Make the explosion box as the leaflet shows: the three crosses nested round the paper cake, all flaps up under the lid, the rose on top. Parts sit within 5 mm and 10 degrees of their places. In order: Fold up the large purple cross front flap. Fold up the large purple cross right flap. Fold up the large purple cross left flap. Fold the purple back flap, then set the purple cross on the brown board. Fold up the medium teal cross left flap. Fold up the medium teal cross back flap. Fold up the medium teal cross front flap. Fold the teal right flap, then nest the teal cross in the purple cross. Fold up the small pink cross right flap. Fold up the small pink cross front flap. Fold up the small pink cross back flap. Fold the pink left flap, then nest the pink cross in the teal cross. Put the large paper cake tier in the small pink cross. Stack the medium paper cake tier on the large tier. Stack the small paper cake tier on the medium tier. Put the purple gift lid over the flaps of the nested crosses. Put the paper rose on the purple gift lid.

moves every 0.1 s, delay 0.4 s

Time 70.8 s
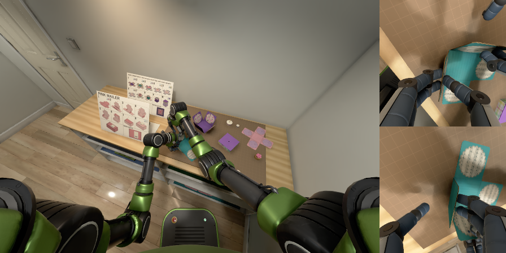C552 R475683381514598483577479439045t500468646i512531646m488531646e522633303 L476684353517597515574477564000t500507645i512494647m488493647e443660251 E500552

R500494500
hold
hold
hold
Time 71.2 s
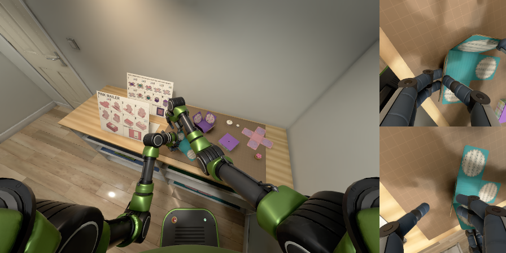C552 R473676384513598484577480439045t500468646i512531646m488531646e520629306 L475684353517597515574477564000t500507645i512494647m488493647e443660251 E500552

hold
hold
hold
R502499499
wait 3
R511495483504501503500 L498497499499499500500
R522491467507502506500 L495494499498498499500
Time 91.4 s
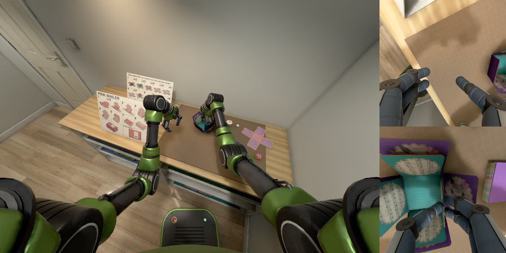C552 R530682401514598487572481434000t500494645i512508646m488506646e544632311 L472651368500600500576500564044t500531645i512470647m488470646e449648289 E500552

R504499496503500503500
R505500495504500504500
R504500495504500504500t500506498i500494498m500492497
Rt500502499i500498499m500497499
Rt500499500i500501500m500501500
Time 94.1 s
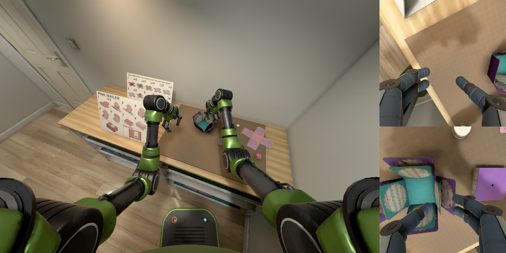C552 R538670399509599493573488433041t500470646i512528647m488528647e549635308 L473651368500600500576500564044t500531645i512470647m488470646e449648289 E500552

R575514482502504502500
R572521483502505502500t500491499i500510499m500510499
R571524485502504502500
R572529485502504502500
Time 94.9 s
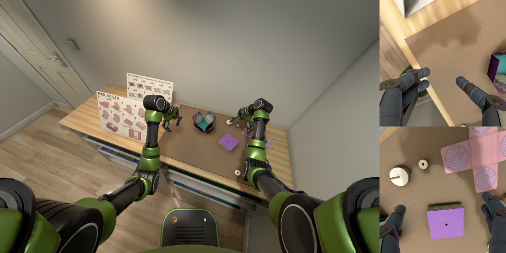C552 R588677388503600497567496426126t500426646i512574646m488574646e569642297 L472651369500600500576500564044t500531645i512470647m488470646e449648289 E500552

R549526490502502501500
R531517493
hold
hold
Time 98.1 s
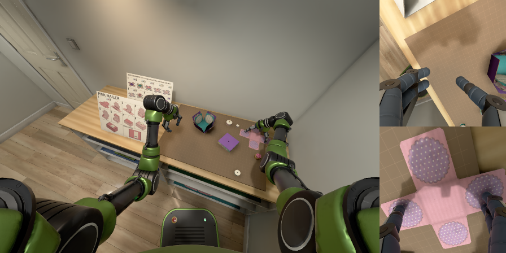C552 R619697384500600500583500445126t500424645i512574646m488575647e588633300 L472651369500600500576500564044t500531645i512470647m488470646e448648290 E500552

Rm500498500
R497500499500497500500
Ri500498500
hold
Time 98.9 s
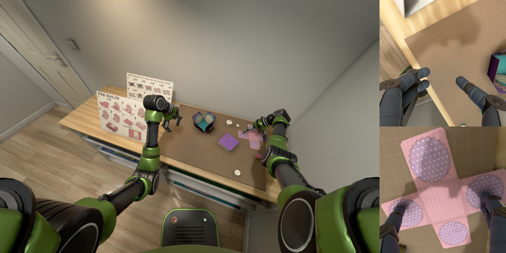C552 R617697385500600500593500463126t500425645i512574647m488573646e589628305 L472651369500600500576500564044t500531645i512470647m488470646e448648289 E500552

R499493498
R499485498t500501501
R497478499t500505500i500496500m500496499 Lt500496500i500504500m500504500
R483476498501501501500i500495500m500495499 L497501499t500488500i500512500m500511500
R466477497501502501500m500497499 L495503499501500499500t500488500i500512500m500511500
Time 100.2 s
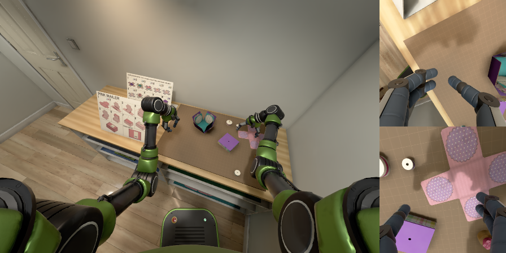C552 R596685384498600503591503458113t500435646i512564647m488564647e577640297 L470654369502600502576497564018t500518645i512483646m488481646e447649287 E500552

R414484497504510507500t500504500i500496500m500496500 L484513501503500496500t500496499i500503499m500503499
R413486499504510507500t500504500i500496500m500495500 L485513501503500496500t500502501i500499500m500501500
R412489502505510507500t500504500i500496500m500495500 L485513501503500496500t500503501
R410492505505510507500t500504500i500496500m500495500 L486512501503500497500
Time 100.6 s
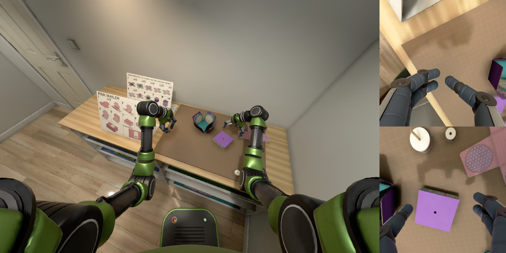C552 R567678382493599509586510449103t500440646i512560647m488560647e564649288 L465658370506600505576492564009t500512644i512487646m488486646e444651284 E500552

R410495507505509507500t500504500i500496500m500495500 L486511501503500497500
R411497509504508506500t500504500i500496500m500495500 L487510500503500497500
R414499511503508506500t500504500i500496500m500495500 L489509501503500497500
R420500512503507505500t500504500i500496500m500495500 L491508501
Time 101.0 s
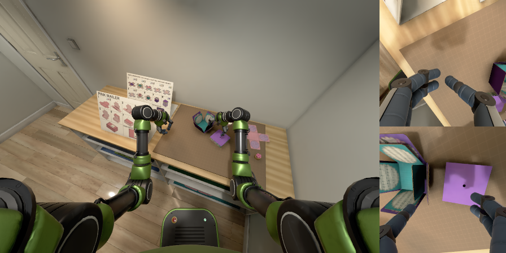C552 R538673382487598514578519440093t500444646i512555647m488554647e554652282 L460662370511599508576487564010t500514645i512487646m488486646e442653280 E500552

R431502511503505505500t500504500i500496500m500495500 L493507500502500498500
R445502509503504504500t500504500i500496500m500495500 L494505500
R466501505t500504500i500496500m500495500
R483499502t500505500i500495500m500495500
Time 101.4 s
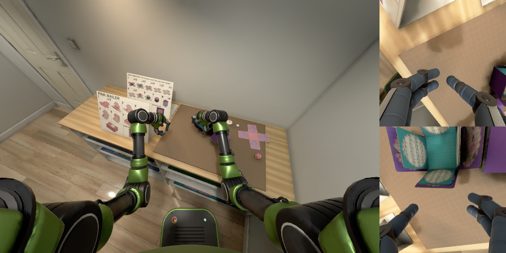C552 R508672385482596520570527433084t500449646i512550647m488549647e545652282 L456666371514598512575482563012t500515645i512486646m488486646e440654277 E500552

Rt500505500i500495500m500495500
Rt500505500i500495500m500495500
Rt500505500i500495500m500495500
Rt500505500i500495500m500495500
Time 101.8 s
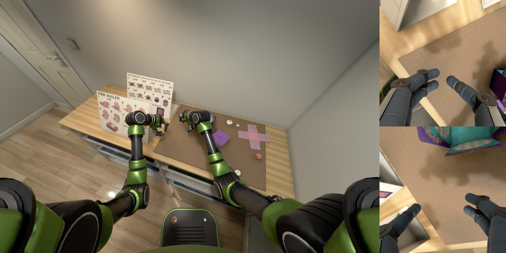C552 R488673389479595524565532431074t500453646i512546647m488543647e538650285 L454668372516598513575479563012t500515645i512486646m488486646e439655276 E500552

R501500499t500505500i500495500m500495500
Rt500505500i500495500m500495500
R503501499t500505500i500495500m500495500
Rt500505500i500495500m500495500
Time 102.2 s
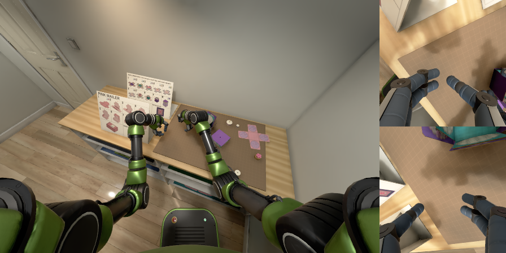C552 R486672389479595524564532430062t500459646i512540647m488537647e538650285 L454668372516598513575479563012t500515645i512486646m488486646e439655276 E500552

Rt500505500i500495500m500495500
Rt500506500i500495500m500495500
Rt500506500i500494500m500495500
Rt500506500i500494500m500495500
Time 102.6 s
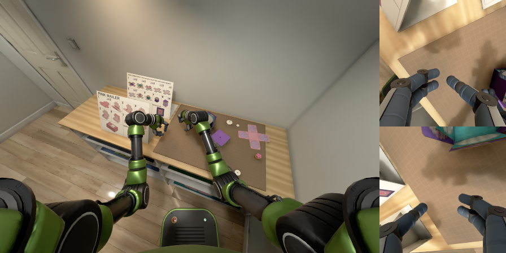C552 R487673389479595524564532431051t500465646i512535647m488532647e538650285 L454668372516598513575479563012t500515645i512486646m488486646e439655276 E500552

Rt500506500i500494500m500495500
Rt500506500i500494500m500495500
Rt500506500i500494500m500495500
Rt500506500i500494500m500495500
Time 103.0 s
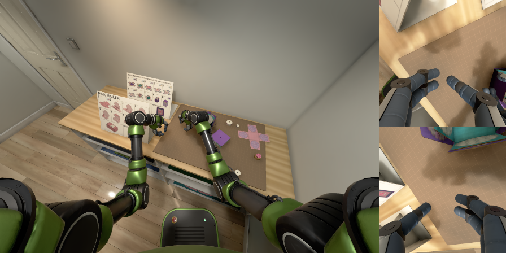C552 R487673389479595524564532431038t500472646i512529647m488526647e538650285 L454668372516598513575479563012t500515645i512486646m488486646e439655276 E500552

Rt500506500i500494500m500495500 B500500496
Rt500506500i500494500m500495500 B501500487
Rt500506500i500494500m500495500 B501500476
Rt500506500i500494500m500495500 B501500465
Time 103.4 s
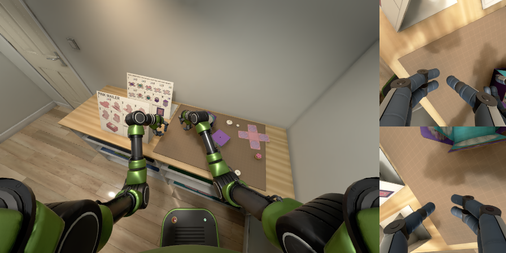C552 R487673389479595524564532430025t500479646i512522647m488520647e538650285 L454668372516598513575479563012t500515645i512486646m488486646e439655276 E500552

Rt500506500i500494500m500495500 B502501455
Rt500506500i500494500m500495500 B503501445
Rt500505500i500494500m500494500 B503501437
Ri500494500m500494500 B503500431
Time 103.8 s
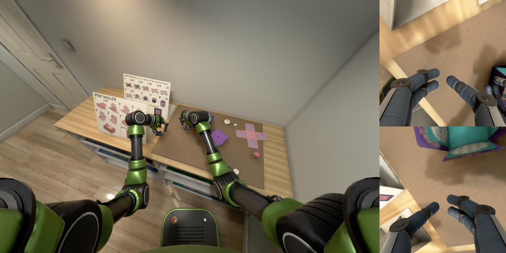C552 R487673389479595524564532431011t500486646i512515647m488515647e538650285 L454668372516598513575479563012t500515645i512486646m488486646e439655276 E500552

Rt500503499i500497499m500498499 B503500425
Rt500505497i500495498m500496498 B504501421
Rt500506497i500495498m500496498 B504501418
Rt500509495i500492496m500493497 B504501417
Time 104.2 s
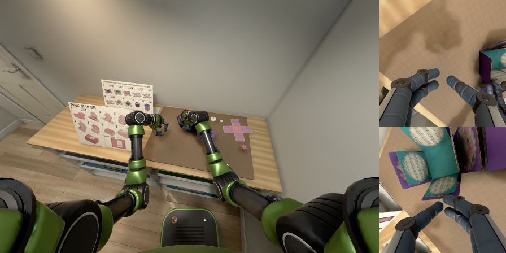C552 R487673389479595524564532430000t500493646i512508647m488509647e538650285 L454668372516598513575479563012t500515645i512486646m488486646e439655276 E500552

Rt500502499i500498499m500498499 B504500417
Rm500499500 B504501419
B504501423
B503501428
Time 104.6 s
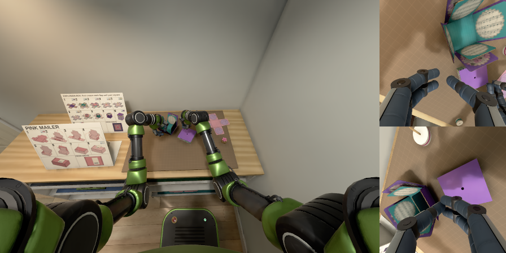C552 R487673389479595524564532431000t500496645i512505647m488505646e538650285 L454668372516598513575479563012t500515645i512486646m488486646e439655276 E500552

B503500434
B502500442
B502500451
B502500461
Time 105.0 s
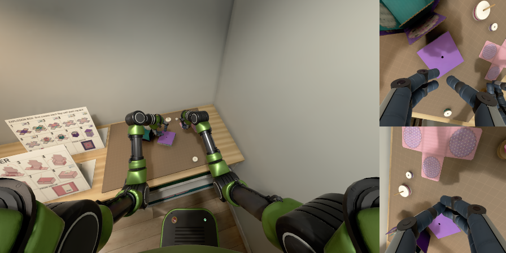C552 R487673389479595524564532430000t500496645i512504646m488505646e538650284 L454668372516598513575480563012t500515645i512486646m488486646e439655275 E500552

B502501471
L500500499 B501501482
hold
hold
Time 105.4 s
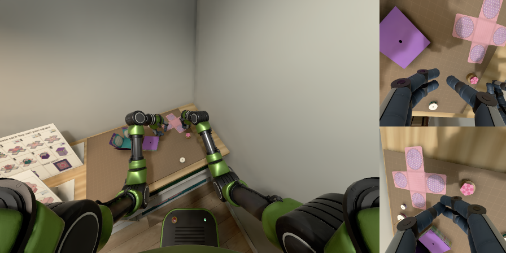C552 R487673389478595524564532431000t500496645i512504646m488505646e538650284 L454668372516598513575480563012t500515645i512486646m488486646e439655275 E500552

hold
hold
hold
R493502505501500501500 L493504508501500499500
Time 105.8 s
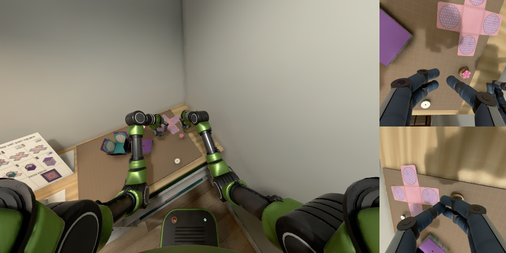C552 R487673389479595524564532431000t500496645i512504646m488505646e538650284 L454668372516598513575480563012t500515645i512486646m488486646e439655275 E500552

R485505511502501502500 L484508518503500497500
R475508518503502503500 L473514530505500494500
R469511523504502503500 L467518538507500492500
R466513525504502504500 L463521542508500491500
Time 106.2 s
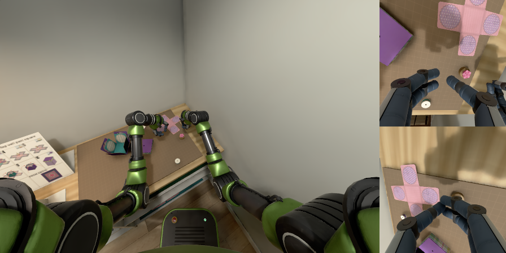C552 R487673389479595524564532431000t500496645i512504646m488505646e538650285 L454668372516598513575479563012t500515645i512486646m488486646e439655276 E500552

R466515525504502504500 L464523541508499492500
R472517521504502504500 L469524534507499493500
R478518515504502503500 L476523526506499495500
R488513508 L486516515504500497500
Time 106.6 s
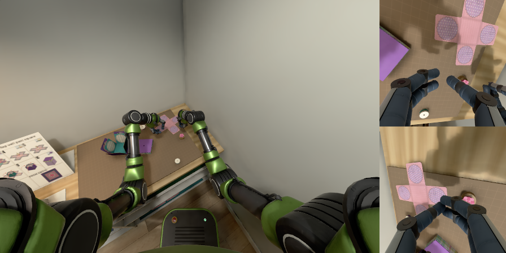C552 R480675394477593527562536430000t500496645i512504646m488505646e535648288 L447672380521596517574473562012t500515645i512486646m488486646e436653280 E500552

R495507503
hold
hold
L501499499
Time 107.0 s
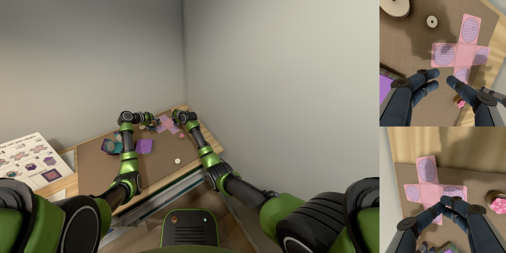C552 R470681402474591531559541431000t500496645i512504646m488505646e531643293 L436680393530592525570461560012t500515645i512486646m488486646e431649286 E500552

hold
hold
hold
R500498499 L502498499
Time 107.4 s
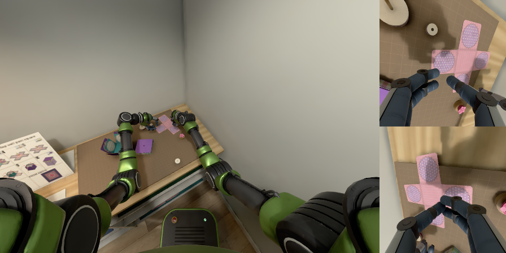C552 R468683403473591532559542431000t500496645i512504646m488505646e530643294 L435682395531591526570459559012t500515645i512486646m488486646e429649287 E500552

hold
hold
R501498499
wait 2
R501505499 L501505499
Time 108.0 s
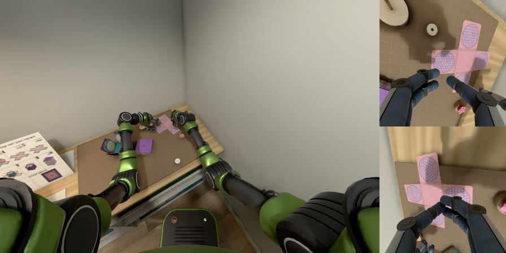C552 R468683403473591533559542431000t500496645i512504646m488505646e530642294 L435682395531591526570460559012t500515645i512486646m488486646e430649287 E500552

R501511499 L501511499
R501519498 L501519498
R502524498 L500523498500500499500
R502527498500500501500 L500527498
R502527498 L500526499
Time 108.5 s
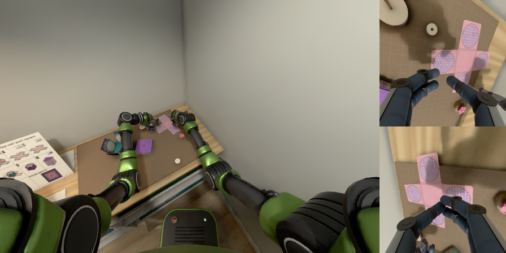C552 R468684403473591533559542431000t500496645i512504646m488505646e530642294 L435683395531591526570460559012t500515645i512486646m488486646e430649287 E500552

R501525499 L502522500
R501522499 L503516501
R501517499500500500500 L504509501
R501512498 L505504502
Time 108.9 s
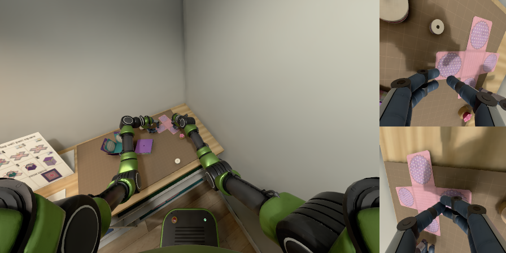C552 R468692403473591532558542431000t500496645i512504646m488505646e530642294 L435691395532591526570459559012t500515645i512486646m488486646e430649286 E500552

R501511497 L506501503
L506501505
R501510498
Rt500504499 L503502503
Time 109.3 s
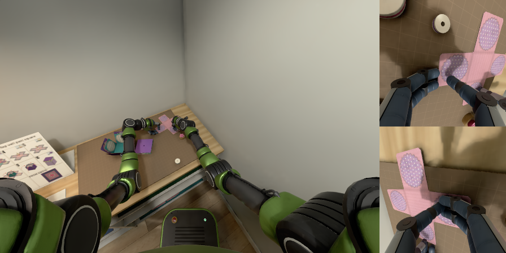C552 R468698404472590533558543431000t500495645i512502645m488502645e529642295 L435697396532591526570459559012t500515645i512486646m488486646e429649287 E500552

hold
Rt500503499
Li500502500
Rt500507497i500500501m500501500
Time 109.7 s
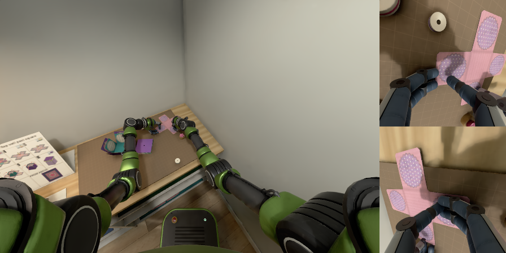C552 R468698405472590533558543431000t500494645i512501644m488501644e529642297 L436696397531591526570459559013t500515645i512485646m488484646e430648290 E500552

R500510498t500511495i500497499m500498499 L502501501m500503500
Rt500512495i500496499m500497499 L502499501i500503500
L502496501
L502494501501500499500m500504500
L502490501502500498500
L503487501i500505499m500506499
L504482503502500498500
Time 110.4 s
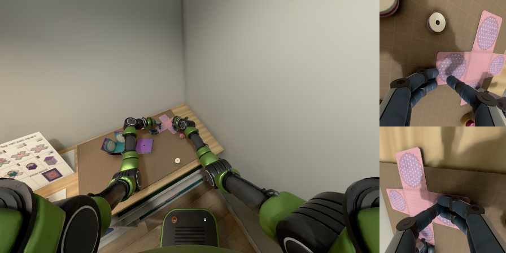C552 R468698405472590533558544431000t500495645i512500644m488501644e529641297 L436696397531591526570459559014t500515645i512484647m488484647e430648290 E500552

L507478505i500506499m500507498
L510476508i500506498
L514476511i500506498m500507497
L518478513i500506498m500507497
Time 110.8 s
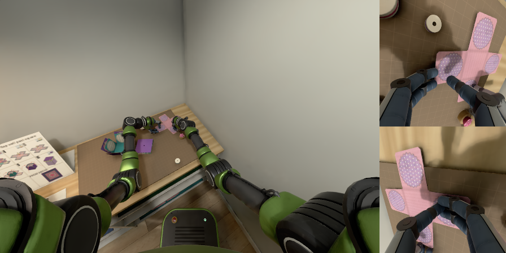C552 R468698405472590533558544431000t500495645i512500644m488501644e529642296 L437693397533591527569458558014t500515645i512484648m488483648e430648289 E500552

L521481516499500500500
L523485518499500501500i500503499
L523489519498500502500m500500501
L524493520498500502500i500497501m500497501
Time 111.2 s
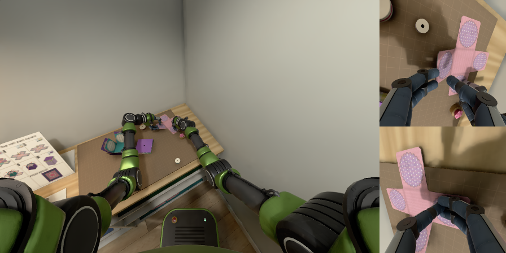C552 R468698405472590534558544431000t500495645i512500644m488501644e529642297 L439685400533590528569457558012t500515645i512487647m488486647e430648291 E500552

L524497520498500502500i500495502m500496501
L524501520498500502500i500494503
L524505519497500503500i500493503
L522508518497500504500i500492503
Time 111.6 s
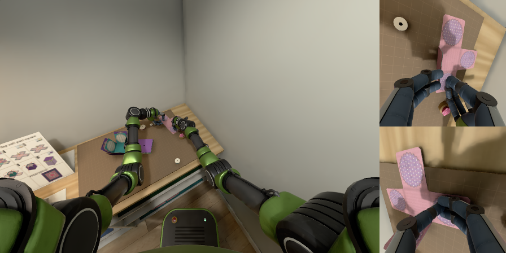C552 R468698405472590534558544431000t500495645i512500644m488501644e529641296 L446680405532591527570459559007t500515645i512493644m488490646e432645295 E500552

L521512517496500505500i500491503
L519516516496500505500i500491503
L517520515495499506500i500490504
L515522513495499506500i500495501
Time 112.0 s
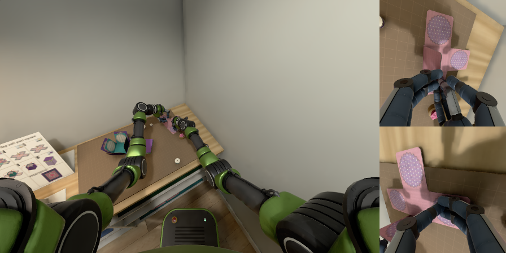C552 R468698405472590534558544431000t500495645i512500644m488501644e529642296 L454680412529593524571462560009t500515645i512491645m488487646e435641302 E500552

L512521510495500507500i500501499
L509519506495500506500i500503498
L505516504497500505500i500503499
L503511502498500503500
